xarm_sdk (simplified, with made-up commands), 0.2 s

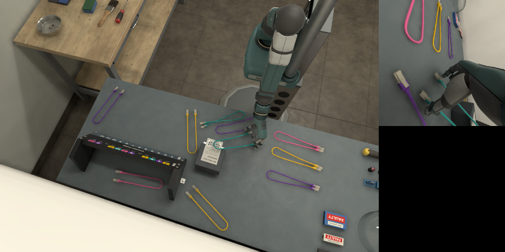R 22 460 865, 38 25 -89, -63 77 -6, 60, tips 16 -4 125, 15 98 125, 6 43 74. Base. Camera 126 938 2090, 16 -35 -93, -95 -29 -5
arm.set_servo_cartesian([21.7, 460.4, 865.1, -176.4, 27.1, -139.1])
arm.set_gripper_position(531)
arm.move_thumb(15.6, -4.5, 124.7)
arm.move_index(15.3, 97.9, 125.4)
arm.move_middle(6.2, 43.2, 74.2)
base.move(0.0, 0.0, 0.0)

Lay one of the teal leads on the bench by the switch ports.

arm.set_servo_cartesian([21.7, 460.6, 857.9, -176.3, 27.0, -139.2])
arm.set_gripper_position(482)
arm.move_thumb(15.6, -1.4, 125.7)
arm.move_index(15.3, 92.9, 126.4)
arm.move_middle(6.2, 43.1, 74.2)
base.move(-0.1, 0.0, 0.0)
